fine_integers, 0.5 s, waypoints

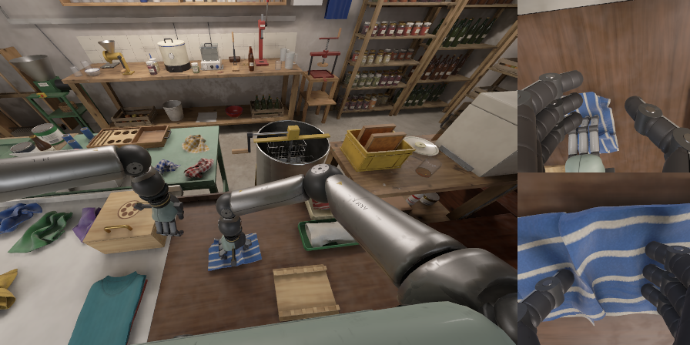R 411 59 19, 1 1 -100, -8 100 1, 66, tips 0 -38 145, 23 46 147, 0 45 147, -23 45 147. L 466 257 186, -1 0 -100, 98 -18 -1, 40, tips 0 30 145, 23 -28 147, 0 -28 147, -23 -28 147. Base. Camera 134 -7 778, 68 -8 -73, -11 -99 0
41096,5909,1866,-1249,31307,137,6594,0,-3819,14512,2303,4645,14678,0,4545,14691,-2303,4465,14693,46608,25749,18594,-24107,-20083,66,4009,0,2976,14519,2303,-2793,14688,0,-2803,14715,-2303,-2814,14703,0,0,0

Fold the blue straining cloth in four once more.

41066,5685,1497,-1244,31312,-33,5470,0,-3753,14471,2303,3792,14639,0,3791,14655,-2303,3775,14658,46647,25746,18579,-24104,-20080,72,4005,0,2938,14513,2303,-2749,14681,0,-2760,14708,-2303,-2770,14696,20,-14,-3
